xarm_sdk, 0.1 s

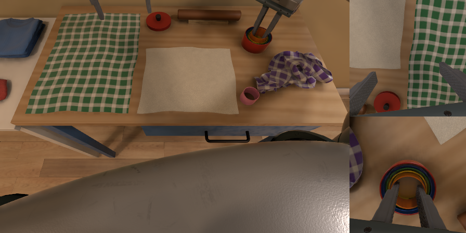R 589 -470 881, 0 0 -100, 84 54 0, 35. L 608 23 1042, 0 0 -100, 0 100 0, 128. Base. Head -13 66. Camera 114 -15 1350, 39 -9 -92, -22 -98 0
right.set_servo_cartesian([589.4, -469.5, 880.7, 179.9, 0.1, 122.6])
right.set_gripper_position(231)
left.set_servo_cartesian([608.4, 22.8, 1042.1, 179.9, -0.1, 180.0])
left.set_gripper_position(850)
base.move(0.0, 0.0, 0.0)
head.move(-12.7, 66.0)

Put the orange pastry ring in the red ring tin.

right.set_servo_cartesian([589.3, -470.2, 866.7, 179.9, 0.1, 122.6])
right.set_gripper_position(268)
left.set_servo_cartesian([608.4, 22.8, 1042.0, 180.0, -0.1, 180.0])
